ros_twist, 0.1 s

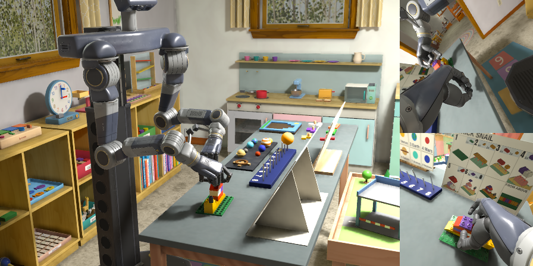R 456 -51 821, -11 44 -89, 95 31 4, 28, tips 16 18 107, 17 78 107, 6 44 67, -10 41 59, -22 40 54. L 297 128 779, 7 -11 -99, -20 97 -12, 7, tips 15 -37 123, 23 -59 125, 6 -59 124, -10 -43 56, -22 -42 51. Base. Camera 1317 -1365 1444, -56 79 -27, 82 57 -3

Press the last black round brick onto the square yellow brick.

right_twist: {linear: {x: -0.006, y: -0.008, z: 0.051}, angular: {x: 0.00, y: 0.00, z: 0.00}}
right_gripper: {position: 0.027}
right_thumb: {thumb_x: 0.000, thumb_y: 0.000, thumb_z: 0.000}
right_index: {index_x: 0.000, index_y: 0.000, index_z: 0.000}
right_middle: {middle_x: 0.000, middle_y: -0.001, middle_z: 0.021}
right_ring: {ring_x: 0.000, ring_y: 0.010, ring_z: 0.028}
right_little: {little_x: 0.000, little_y: 0.000, little_z: 0.000}
left_twist: {linear: {x: 0.048, y: -0.203, z: 0.064}, angular: {x: -0.48, y: -0.14, z: -0.26}}
left_gripper: {position: 0.000}
left_thumb: {thumb_x: 0.000, thumb_y: 0.000, thumb_z: 0.000}
left_index: {index_x: 0.000, index_y: 0.000, index_z: 0.000}
left_middle: {middle_x: 0.000, middle_y: 0.000, middle_z: 0.000}
left_ring: {ring_x: 0.000, ring_y: 0.000, ring_z: 0.000}
left_little: {little_x: 0.000, little_y: 0.000, little_z: 0.000}
cmd_vel: {linear: {x: 0.000, y: 0.000}, angular: {z: 0.00}}
